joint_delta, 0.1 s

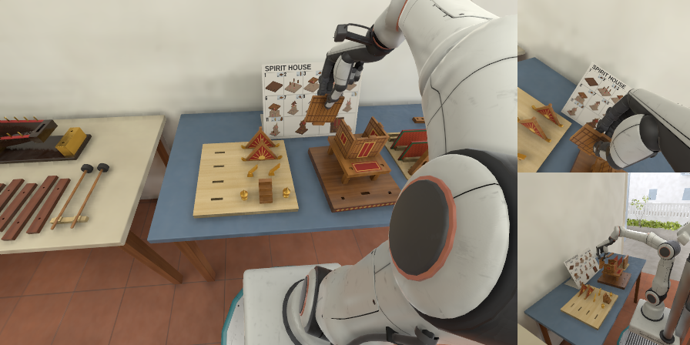R joints 21 -9 100 3 68 -48, 559 -92 271, -1 9 -100, 100 5 -1, 3, tips 21 53 176, 33 77 178, 8 78 178, -15 61 79, -31 60 72. Torso joints 354. Base. Head -4 51. Camera 17 151 615, 63 -4 -78, -7 -100 0

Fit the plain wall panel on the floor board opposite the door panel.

R561556419507558427497t501514496i499494498m500493497r500501500l501500500 B500500500
